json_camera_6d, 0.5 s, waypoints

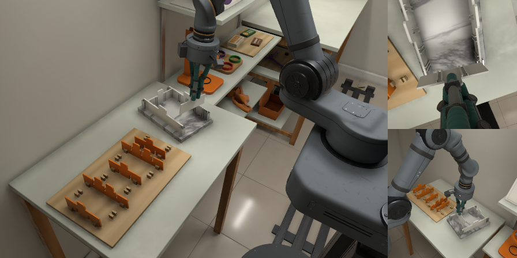R 3 -113 1014, -12 78 62, 24 -58 78, 8. Camera 1535, 7 -75 -66
{"arm": {"position": [0.003, -0.113, 1.014], "rotation": [-0.964, -0.242, 0.111, 0.235, -0.581, 0.779], "gripper": 0.008}}

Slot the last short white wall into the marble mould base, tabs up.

{"arm": {"position": [0.001, -0.097, 1.029], "rotation": [-0.963, -0.247, 0.107, 0.234, -0.576, 0.783], "gripper": 0.000}}
